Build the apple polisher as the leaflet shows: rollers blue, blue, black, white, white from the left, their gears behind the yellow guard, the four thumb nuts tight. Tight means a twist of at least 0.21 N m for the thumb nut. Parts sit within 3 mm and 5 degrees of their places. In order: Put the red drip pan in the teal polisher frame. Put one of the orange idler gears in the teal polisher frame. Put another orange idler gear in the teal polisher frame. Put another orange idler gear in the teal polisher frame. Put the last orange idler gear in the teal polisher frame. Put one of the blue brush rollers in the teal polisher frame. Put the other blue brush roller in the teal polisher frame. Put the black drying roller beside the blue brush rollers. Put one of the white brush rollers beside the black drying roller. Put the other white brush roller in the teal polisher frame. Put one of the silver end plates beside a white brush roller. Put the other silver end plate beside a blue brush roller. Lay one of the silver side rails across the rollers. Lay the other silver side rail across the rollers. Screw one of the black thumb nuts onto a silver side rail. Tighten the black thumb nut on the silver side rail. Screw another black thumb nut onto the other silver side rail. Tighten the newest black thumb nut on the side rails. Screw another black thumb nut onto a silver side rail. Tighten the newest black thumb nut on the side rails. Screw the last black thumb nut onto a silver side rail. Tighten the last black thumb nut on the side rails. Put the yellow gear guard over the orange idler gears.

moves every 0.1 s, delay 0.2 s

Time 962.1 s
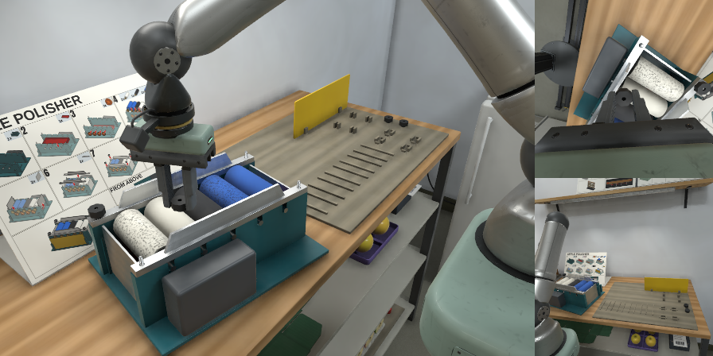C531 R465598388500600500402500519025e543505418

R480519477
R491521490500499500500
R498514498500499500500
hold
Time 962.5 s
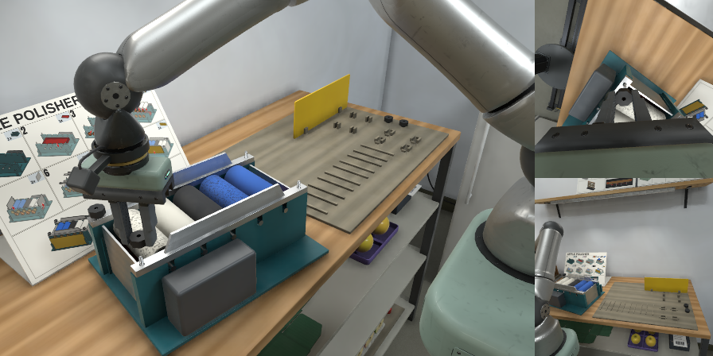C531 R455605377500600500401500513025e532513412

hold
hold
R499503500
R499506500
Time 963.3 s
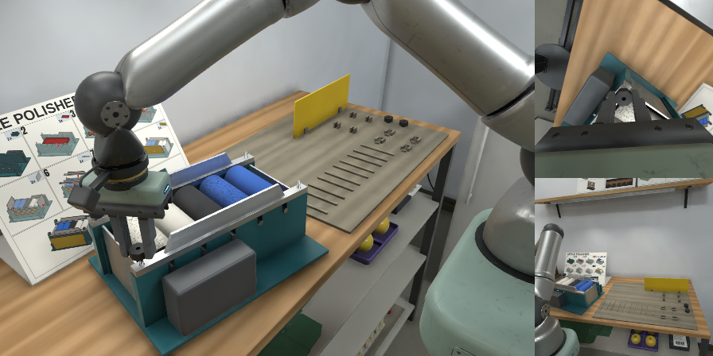C531 R455609377500600500401500512025e531515412

R500505500
hold
hold
hold
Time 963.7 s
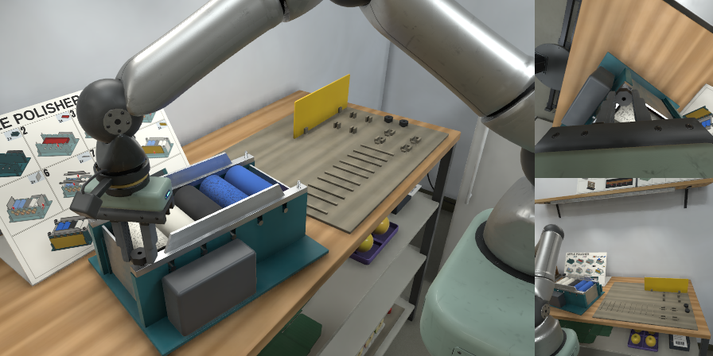C531 R455611377501600500401500512025e530516412

hold
hold
R499501500500523501500
R499501500500546501500
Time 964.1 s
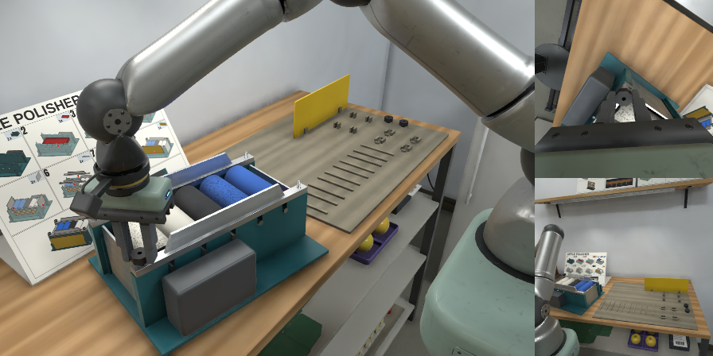C531 R455611377501600500401500512025e530516412

R499501500500555501500e502492487
R499501500500555501500
R499501500500555500500
R499501500500555500500
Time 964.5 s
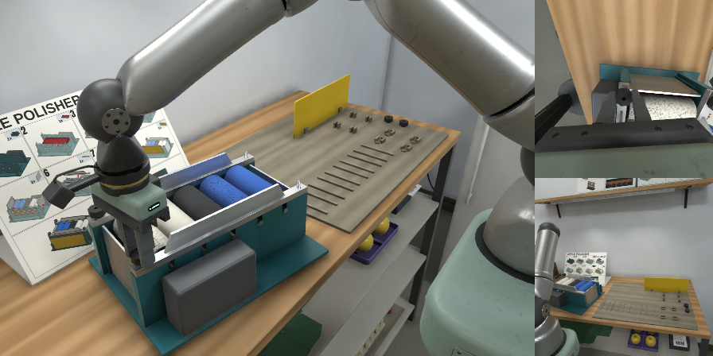C531 R455611377500600500436500577025e531512406

R499501500500555501500
R499501500500555500500
R499501501500555500500
R499501501500555500500
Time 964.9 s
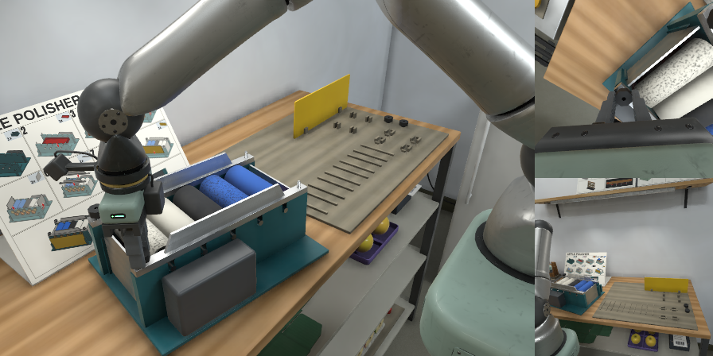C531 R455611377500600500515500599025e532509399

R499501500500555500500e501496485
R499501500501555500500
R499501500500555500500
R500501501500555500500
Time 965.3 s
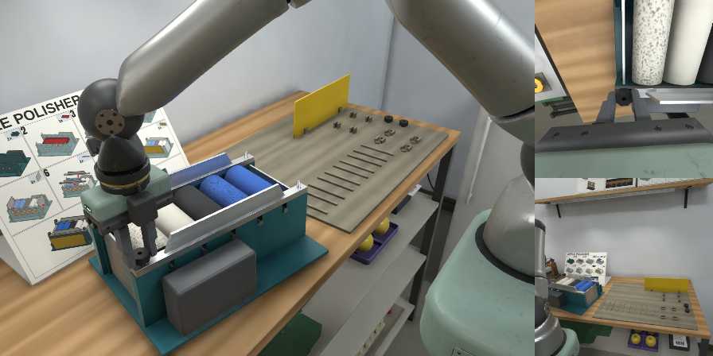C531 R455611377500600500583500555025e532507391

R500501500500555500500
R500501500500555500500
R500501500500555500500e500499485
R500501500500551500500
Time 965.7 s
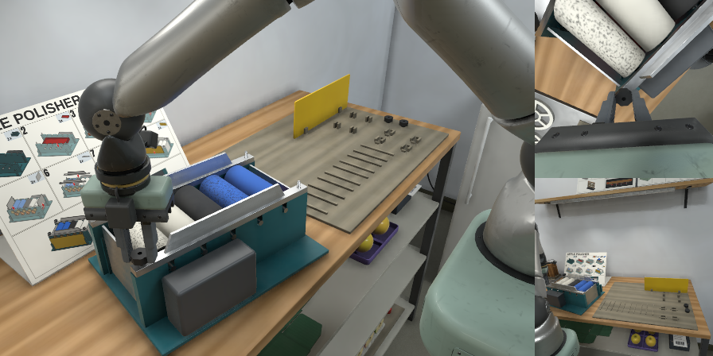C531 R455611377500600499597500475025e533506384

R500500500500532500500
hold
hold
hold
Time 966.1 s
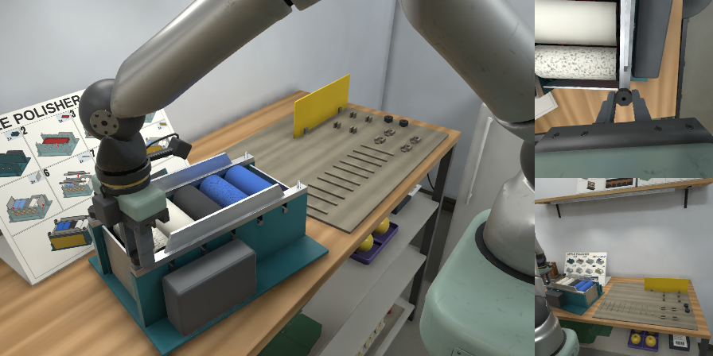C531 R455611377500600500573500432025e533505380

R500500500500500500514
R500500500500500500508
hold
hold
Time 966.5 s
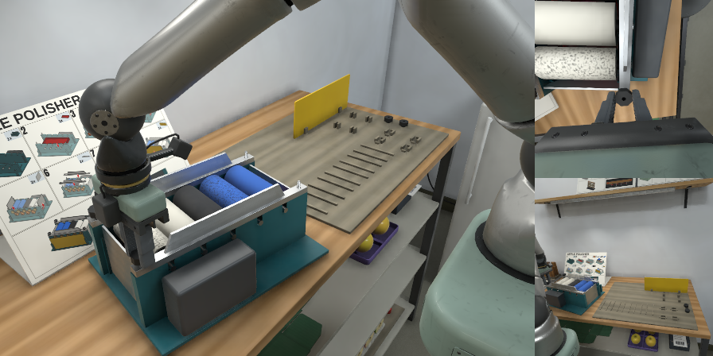C531 R455611377500600500573500432038e533505380

R500500500500488500500
R500500500500465500500
R500500500500450500500
R499500501500446500500
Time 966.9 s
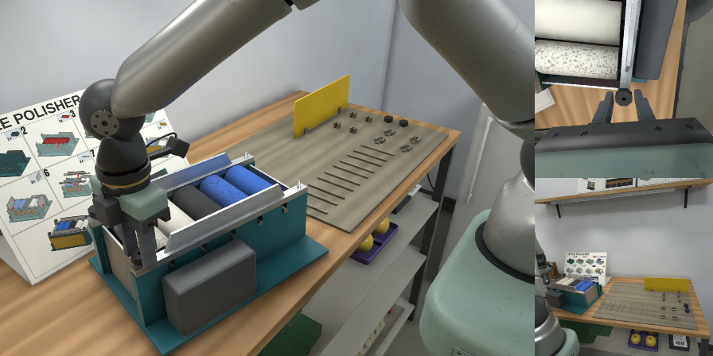C531 R455611377500600500588500452033e533505382

R499500500500445500500
R500501500500445500500e499503519
R501501500500445500500
R500500500500445500500
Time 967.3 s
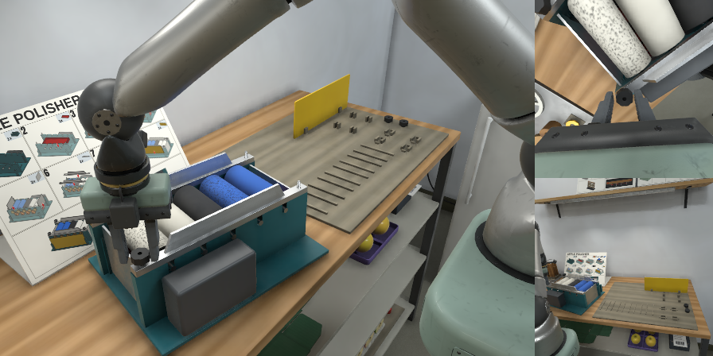C531 R455611377500600500595500532033e532506389

R500500500500446500500
R500500500500446500500
R500500500500445500500
R500500500500445500500e498507519
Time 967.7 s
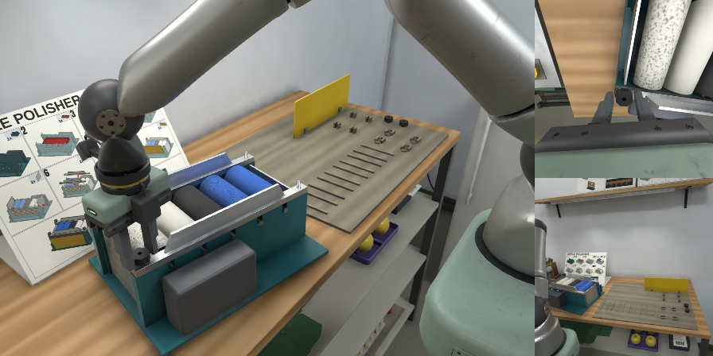C531 R455611377500600500539500592033e532508396

R500500500500445500500
R500500500500446500500
R500500500500445500500
R500500500500445500500
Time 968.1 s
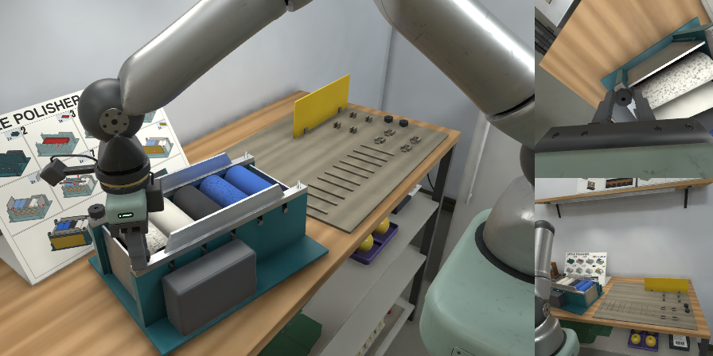C531 R455611377500600500458500591033e531511404

R500501500500446500500e498510518
R500501500500445500500
R500500501500445500500
R500500500500445500500
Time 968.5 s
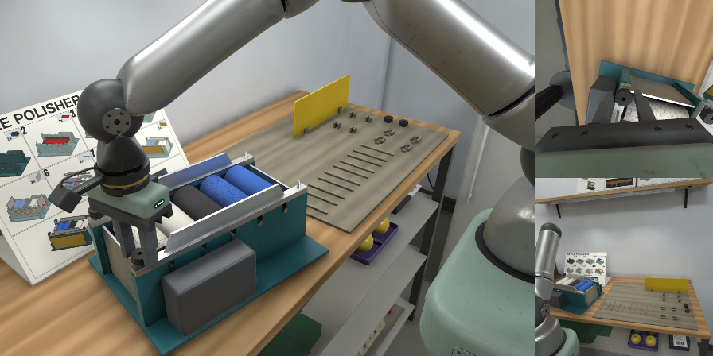C531 R455611377500600500404500530033e530515411

R500500499500446500500
R500500500500446501500e499513515
R500500500500445501500
R500500500500445500500
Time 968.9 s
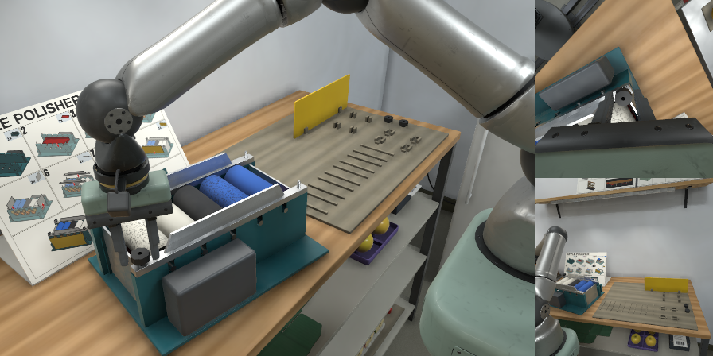C531 R455611377500600500414500449033e530520418

R500500500500445500500
R500501500500445500500e497515513
R500500500500458500500
R500500500500480500500
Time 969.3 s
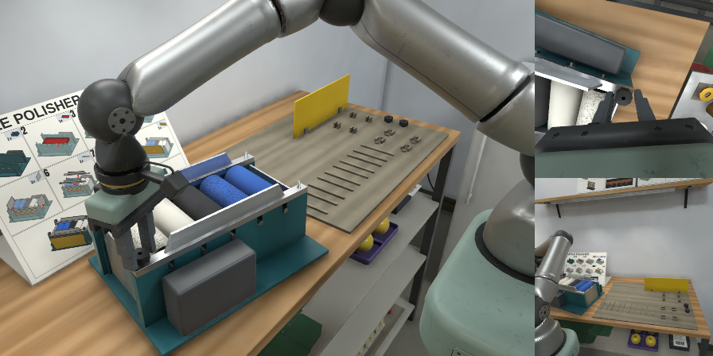C531 R455611377500600500480500402033e529526423

R500500500
hold
hold
R500500500500500500467
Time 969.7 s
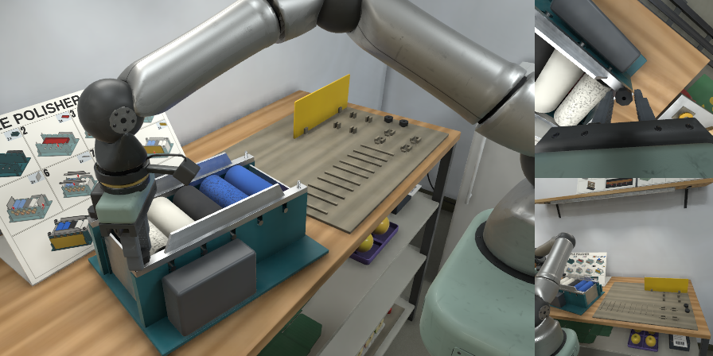C531 R455611377500600500498500400033e529527424

hold
hold
hold
R500500500500513500500
R500500500500535500500
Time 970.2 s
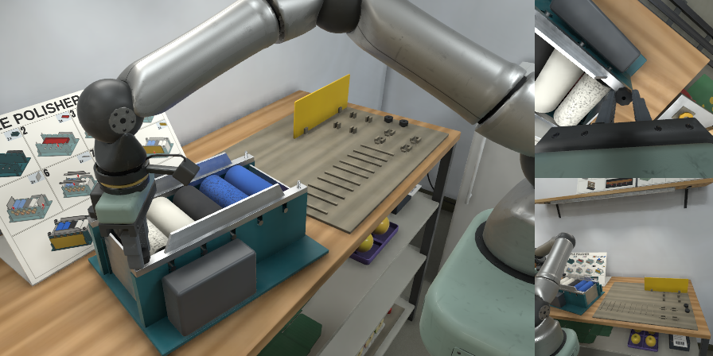C531 R455611377500600500498500400026e529527424

R500500500500550500500
R500500500500554500500e502488490
R500500500500555500500
R500500500500555500500
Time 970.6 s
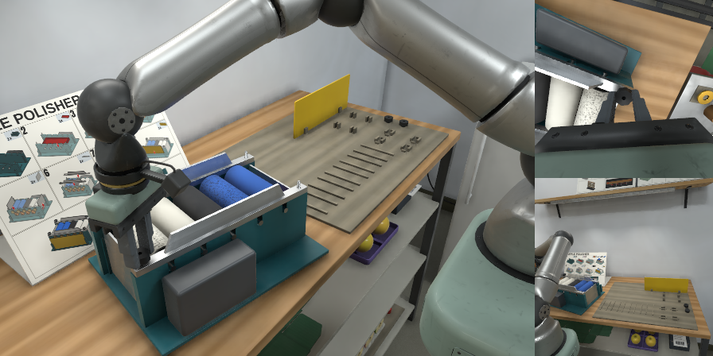C531 R455611377500600500446500416026e529523420

R500500499500555500500
R500500499500555500500
R500500499500555500500e501491487
R499500499500555500500
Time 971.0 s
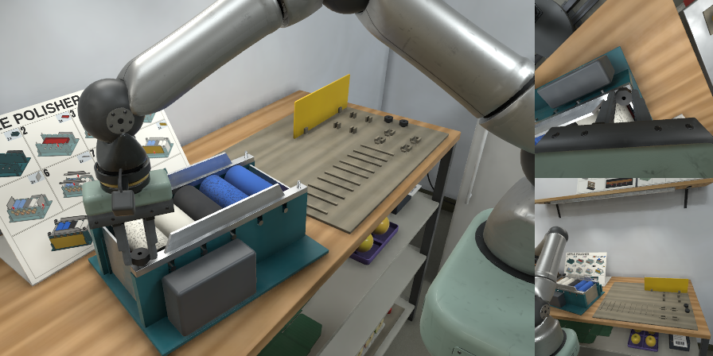C531 R455611378500600500401500484026e530517414

R499500499500554500500
R499500499500555500500
R499500499500555500500
R499500499500555500500
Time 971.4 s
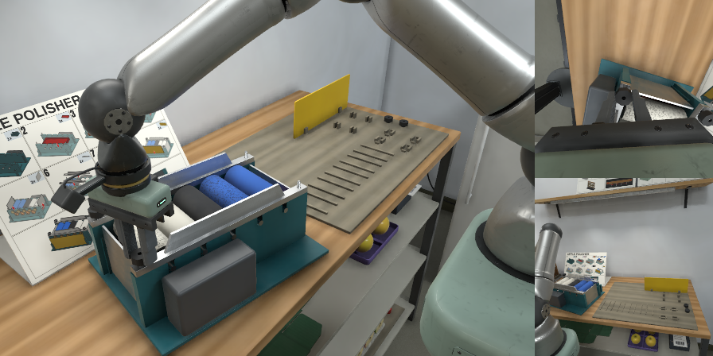C531 R455611377500600500422500562026e531513407

R498500500500555500500
R498500500500555500500e501495486
R498500500500555501500
R498500500500555501500
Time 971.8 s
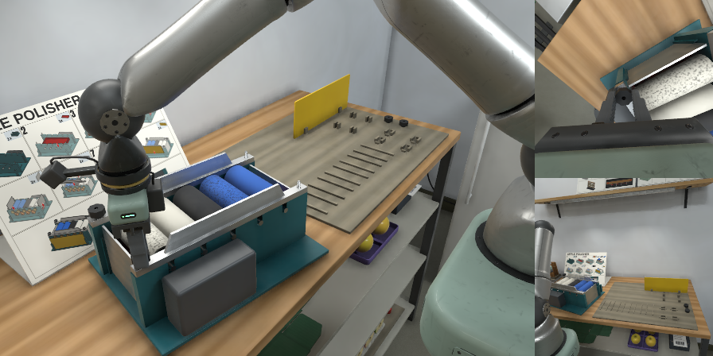C531 R456611377501600500494500600026e532509400

R498500500500555500500
R498500500500555500500
R498500501501555501500
R499500501501555500500
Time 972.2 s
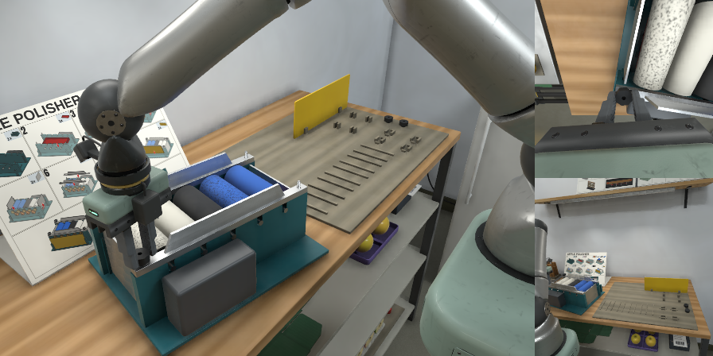C531 R455611377501600499570500571026e532507392

R499500501500554500500
R499500501500555500500e500498486
R499500501501555500500
R499500501501555500500
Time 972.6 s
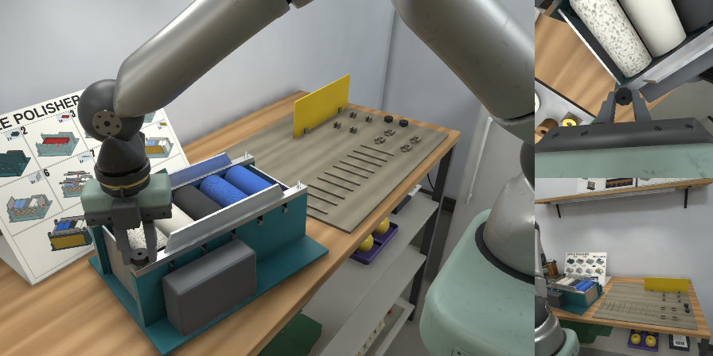C531 R455611377500600499600500496025e532506385

R500500501500542500500
R500500501500520500500
hold
hold
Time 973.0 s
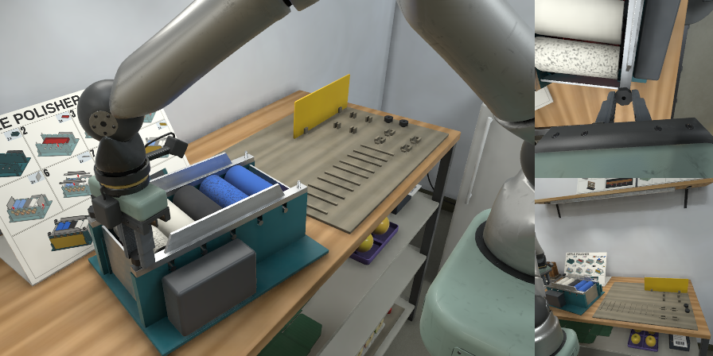C531 R455611377500600500574500433025e533506380

R500500501500500500515
R500500501500500500508
hold
hold
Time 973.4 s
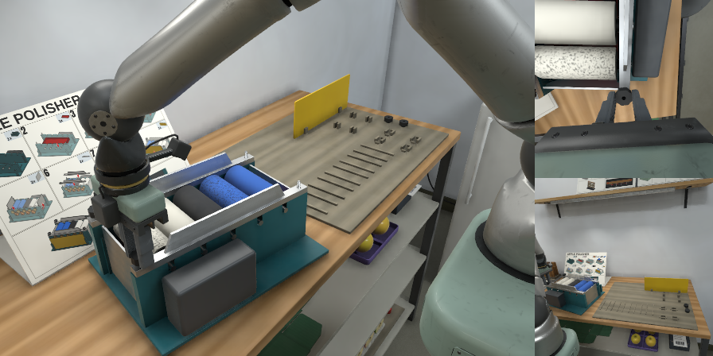C531 R455611377500600500573500432041e533505380

R500500499500496500500
R500500499500477500500
R500500500500456500500
R500501501500447500500
